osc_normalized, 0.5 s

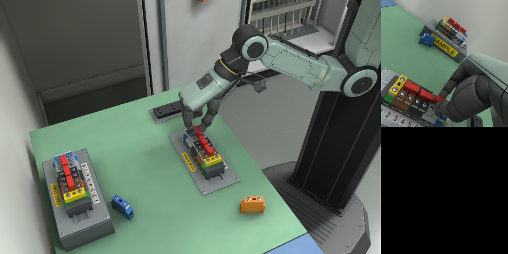R 467 -226 89, 6 -3 -100, 90 -44 6, 0, tips 20 44 148, 22 69 150, 8 54 76, -13 51 68. Base. Camera 975 227 794, -51 -48 -72, -69 73 0

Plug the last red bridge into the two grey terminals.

[0.000, -0.001, -0.021, 0.000, 0.000, -0.042, 1.00, 0.014, 0.087, -0.045, 0.019, -0.082, -0.043, 0.000, 0.000, 0.000, 0.000, 0.000, 0.007, 0.000, 0.000, 0.000]
